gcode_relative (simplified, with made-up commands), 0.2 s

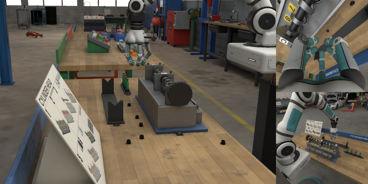R 582 -149 203, 0 0 -100, 98 -20 0, 31, tips 0 -27 147, 21 -7 147, 13 17 147, -13 18 147, -21 -7 147. Base. Camera 825 1316 466, -16 -95 -26, -99 17 1

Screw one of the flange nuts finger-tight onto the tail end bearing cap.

G91 G1 X16.0 Y7.4 Z-34.1 A-0.4 B0.0 C14.4 S20.6
M100 (thumb) 0.0 -0.4 -1.8
M100 (index) -5.7 2.1 -2.9
M100 (middle) -3.0 -4.3 -2.8
M100 (ring) 2.0 -3.5 -2.8
M100 (little) 3.2 1.3 -2.9
